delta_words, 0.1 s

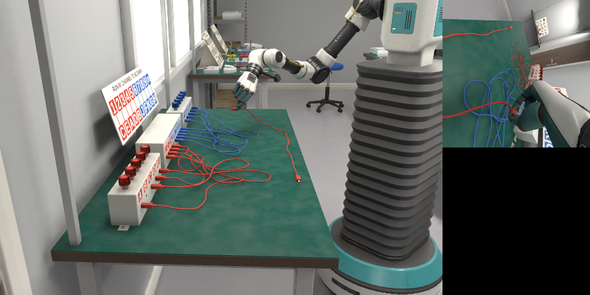R 61 395 1516, -54 84 -3, 1 -3 -100, 3, tips 15 35 125, 15 61 125, 7 45 63, -11 43 56, -22 42 51. Base. Camera 507, 0 35 94, 100 1 0

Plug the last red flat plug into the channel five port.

R away 1 close 3t502512497i502488497m500500500r500500500l501500500 B501500500
